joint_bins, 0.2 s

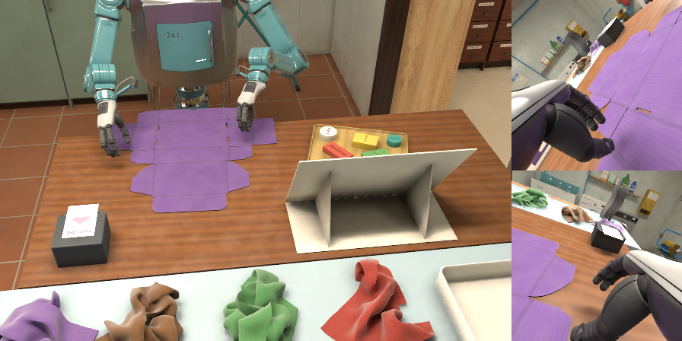R joints 41 16 -13 102 13 -78 42, 638 -212 899, 27 30 -91, 93 -33 16, 69, tips 15 5 124, 21 88 126, 4 88 126. L joints 39 30 -25 114 30 -71 9, 574 172 895, 29 -3 -96, -85 45 -27, 24, tips 15 -27 124, 21 -66 126, 4 -66 126. Torso joints 248. Base. Camera 1976 26 1866, -77 10 -63, 13 99 0

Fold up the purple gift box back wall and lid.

131 122 140 118 137 127 138 183 128 128 128 128 128 128 128 128 128 129 137 124 137 148 126 110 64 128 128 128 128 128 128 128 128 128 128 128 128 128
